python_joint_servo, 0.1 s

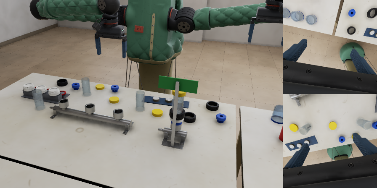R joints 102 25 -85 98 -78 98 -105, 739 37 259, 0 0 -100, 0 -100 0, 110. L joints 156 79 -134 101 104 -108 19, 613 651 344, 0 0 -100, 0 -100 0, 110. Torso joints 540. Base. Camera 1671 492 612, -83 -28 -48, -33 95 1
right.servo_j([1.780, 0.428, -1.491, 1.714, -1.362, 1.702, -1.834])
right.gripper.move(0.110)
left.servo_j([2.715, 1.386, -2.344, 1.760, 1.809, -1.885, 0.335])
left.gripper.move(0.110)
torso.move(0.540)
base.move(0.000, 0.000, 0.000)

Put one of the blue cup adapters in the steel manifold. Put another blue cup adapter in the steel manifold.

right.servo_j([1.780, 0.429, -1.492, 1.715, -1.363, 1.702, -1.834])
left.servo_j([2.715, 1.388, -2.344, 1.760, 1.808, -1.885, 0.335])
base.move(0.000, 0.000, -0.001)
